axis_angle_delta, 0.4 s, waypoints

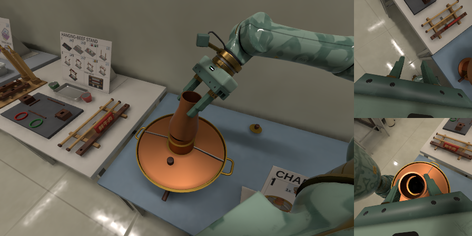R 389 -202 360, 8 70 -71, 99 -11 -1, 56. L 447 337 323, 46 -9 -88, -18 -98 0, 44. Base. Head -28 47. Camera 139 -38 627, 60 -32 -73, -47 -88 0

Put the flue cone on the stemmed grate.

right position: 0.1 1.0 -0.7; rotation: -1.00 0.09 0.00 2.0; gripper: 4.6
left position: 0.0 0.0 0.0
head: 1.0 -0.9
